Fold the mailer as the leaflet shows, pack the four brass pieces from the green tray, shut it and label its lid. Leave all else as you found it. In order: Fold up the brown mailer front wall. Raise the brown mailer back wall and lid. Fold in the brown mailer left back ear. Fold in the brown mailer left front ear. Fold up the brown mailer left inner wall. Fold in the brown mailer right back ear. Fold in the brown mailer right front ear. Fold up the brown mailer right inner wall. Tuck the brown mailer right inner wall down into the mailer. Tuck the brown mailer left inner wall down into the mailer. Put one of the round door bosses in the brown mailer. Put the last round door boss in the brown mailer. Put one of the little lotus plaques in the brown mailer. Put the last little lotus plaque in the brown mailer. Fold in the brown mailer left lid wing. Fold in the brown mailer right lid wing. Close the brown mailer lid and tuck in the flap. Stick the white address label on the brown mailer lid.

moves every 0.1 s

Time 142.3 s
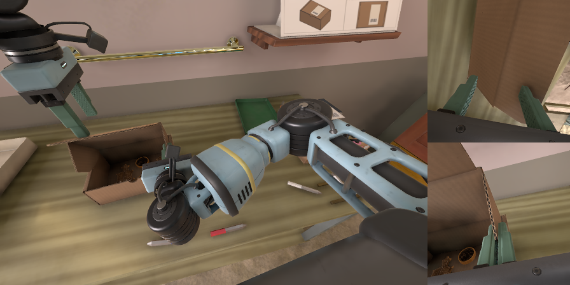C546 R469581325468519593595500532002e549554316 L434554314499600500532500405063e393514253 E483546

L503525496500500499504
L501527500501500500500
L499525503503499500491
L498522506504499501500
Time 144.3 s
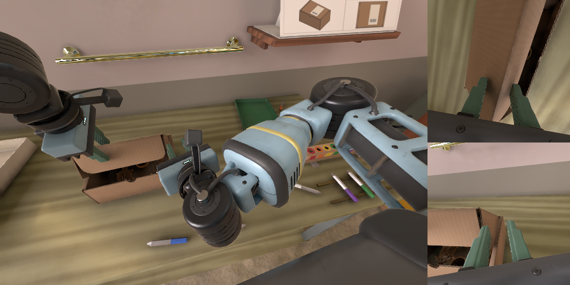C546 R480570319454527585586490550026e562544318 L436573311490595531529532410035e383522245 E483546

R538468525504495487500e559462496 L500519491516500505500
R540477528504495486500e564470490 L500519492511500504500
R543486531505495486500e567479484 L500518492505500502517
R547498534504495486500e570490477 L500518493496499499500
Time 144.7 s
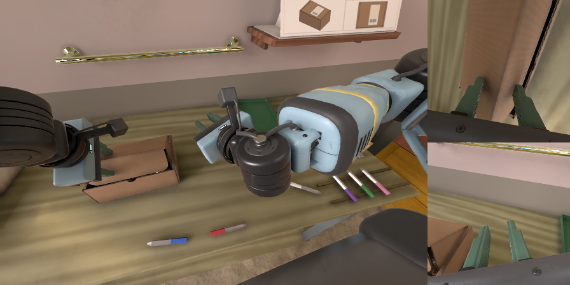C546 R497562331453530583578470555026e590531315 L437579307486589543527545415051e380525242 E483546

R550505537504495485500e568497471 L501516494487499496514
R552510538505495485500e564503467 L501514493479500494500e506503509
R553512539505495485500e557507464 L501512493474500492500e508503512
R553512538504495485500e550507462 L501511494475500492500e509504514
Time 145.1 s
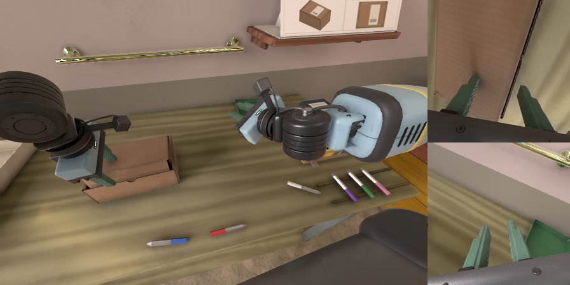C546 R519566348454535582565450557026e617531302 L437584305495599515531515406058e382526245 E483546

R553512535504495487500e544509462 L501513495478500493500
R553508529506497495500e539515461 L501514496483500495500
R555506523507500502500e536519460 L500512497487500496497
R557504515508501503500 L498498500493497498500
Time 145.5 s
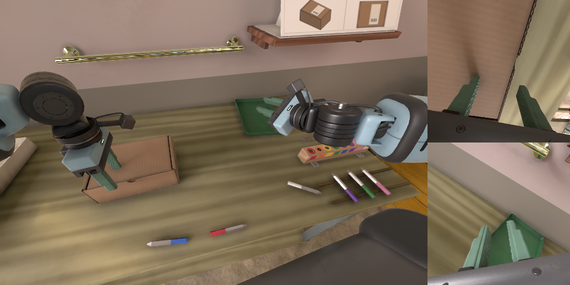C546 R542569360454530584560442554026e635537285 L438588303503600493531492405055e385529249 E483546

R558501508509500501500 L497483503498493499497
R559500503510499496500 L495479507502487499500
R560501500510498491500 L493483509503481500497
R560501499509497487500 L491489511504475500500
